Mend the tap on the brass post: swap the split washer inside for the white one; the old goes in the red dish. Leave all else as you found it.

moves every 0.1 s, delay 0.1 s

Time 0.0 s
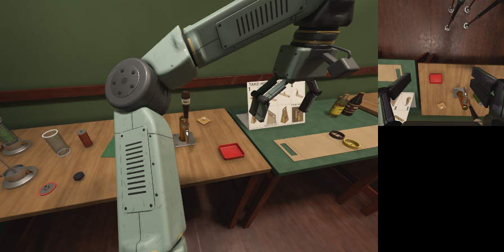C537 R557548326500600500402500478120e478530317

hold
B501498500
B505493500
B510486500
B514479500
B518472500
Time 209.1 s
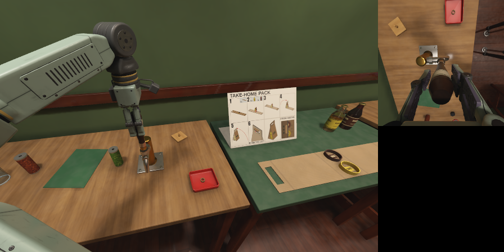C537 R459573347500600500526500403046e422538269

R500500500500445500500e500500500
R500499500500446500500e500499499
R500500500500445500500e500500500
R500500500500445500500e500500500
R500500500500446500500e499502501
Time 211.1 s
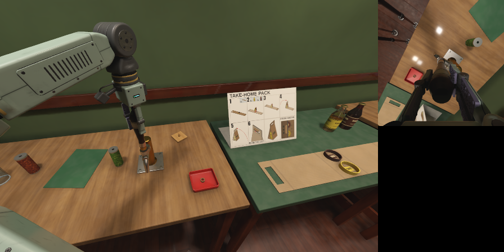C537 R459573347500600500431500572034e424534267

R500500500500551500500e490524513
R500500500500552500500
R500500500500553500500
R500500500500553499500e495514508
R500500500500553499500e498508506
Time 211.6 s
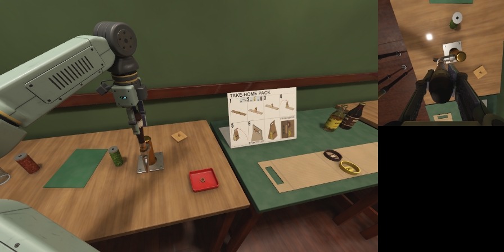C537 R459573347499600500511500599032e420544273

R500500500500553500500e499503502
R500500501499553500500e500503502
R500500501499553500500e501498499
R500500501499553500500e501498500
R500500501499554500500e501497500
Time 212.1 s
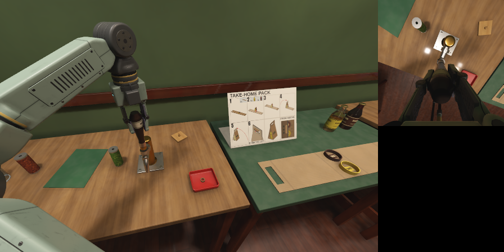C537 R459573347500600500588500547032e419546274

R500500501499554500500e500501502
R500500501499553500500e501500502
R501500501499553500500e501498500
R501500501500552500500e501499501
R501500501500553500500e501500502
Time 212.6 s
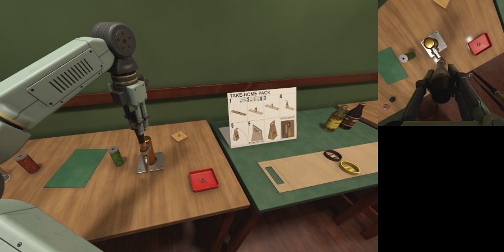C537 R459573347500600500588500453032e419546274

R501500501500554500500e500502503
R501500501500554501500e501497500
R501500501500553501500e500501502
R501500501500553501500e501499501
R501500500500554500500e501499501
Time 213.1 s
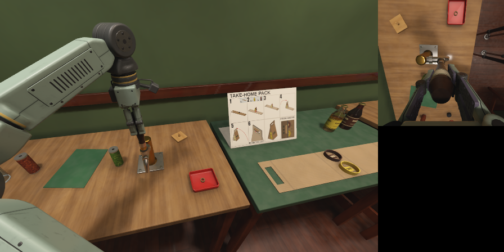C537 R458573347500600500512500401032e419547274

R501500500500553500500e501497499
R501500500500554500500e501496498
R501500500500552500500e500499500
R501500500500549500500e499504502
R501500500500532500500
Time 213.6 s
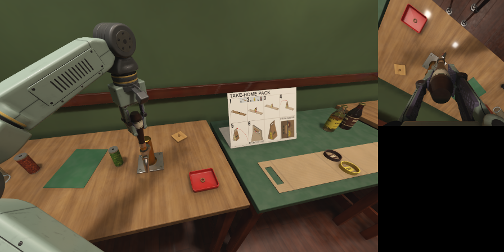C537 R458573347500600500424500434032e419546274

Re500499499
hold
hold
R501500500500500500513
R501500500500496500500
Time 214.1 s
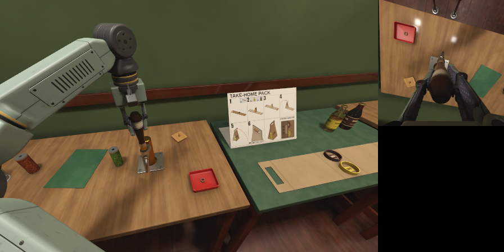C537 R459573347500600500409500458032e419547274

R501500500500478500500
R500500500500458500500
R499500499500449500500
R499500499500447500500
R500500500500446500500e504489493
